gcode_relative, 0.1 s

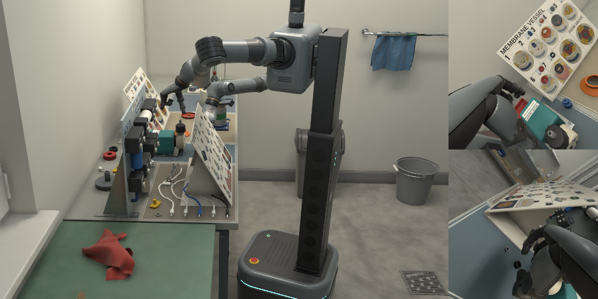R 406 108 72, 22 16 -96, -30 95 9, 15, tips 17 24 107, 26 68 109, 6 44 74, -13 40 66. L 531 200 210, 1 -1 -100, -100 0 -1, 67, tips 17 10 123, 29 -102 125, 6 -44 75, -13 -40 66. Base. Camera -447 2035 949, 34 -85 -41, -93 -37 1

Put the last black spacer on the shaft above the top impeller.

T1 G91 G1 X6.2 Y16.8 Z-8.9 A0.7 B-0.8 C2.8 S16.8
